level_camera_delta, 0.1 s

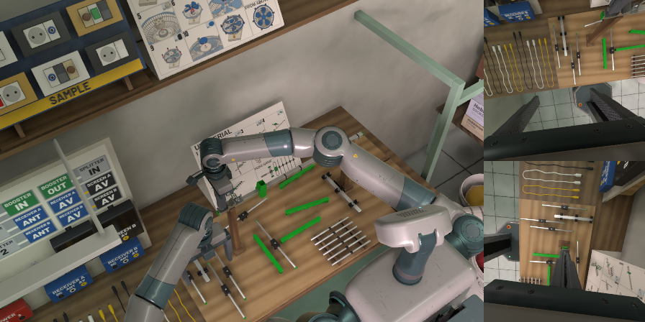R -154 1345 940, 1 100 0, -49 1 87, 2. L -181 1298 683, 0 100 0, 85 0 53, 128. Base. Camera 1666, -5 77 64, 100 6 0

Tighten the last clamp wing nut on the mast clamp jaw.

R500500500500565501498 L500500500 B500500500
